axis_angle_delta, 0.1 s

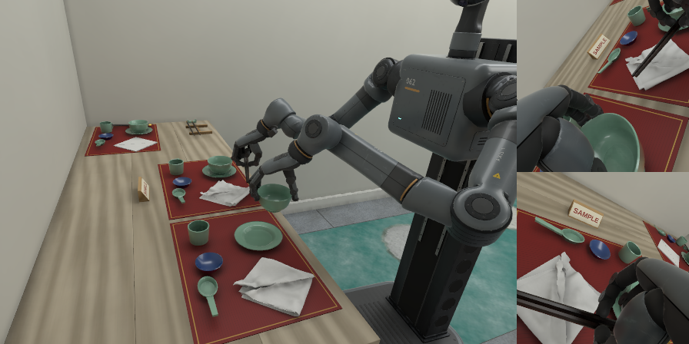R 567 -258 876, 0 0 -100, 86 -50 0, 3, tips 17 30 108, 25 54 110, 6 45 63, -14 43 56. L 554 -5 902, -1 -1 -100, -87 50 0, 88, tips 17 11 122, 28 -92 124, 6 -94 125, -16 -86 121. Base. Camera 830 705 1319, -28 -86 -42, -96 29 5

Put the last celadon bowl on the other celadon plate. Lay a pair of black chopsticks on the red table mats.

right position: -0.3 0.0 0.2; rotation: -0.01 -1.00 0.02 0.2; gripper: 0.0; thumb: 0.2 0.4 -0.3; index: 0.0 -0.5 -0.2; middle: 0.0 0.0 0.0; ring: 0.0 0.0 0.0
left position: -0.2 0.0 0.2; rotation: 0.17 -0.98 0.05 0.2; gripper: 7.3; thumb: 0.1 -1.3 0.3; index: 0.0 0.9 0.1; middle: -0.1 0.4 0.0; ring: -0.1 0.0 0.0
base: 3.1 0.1 3.3
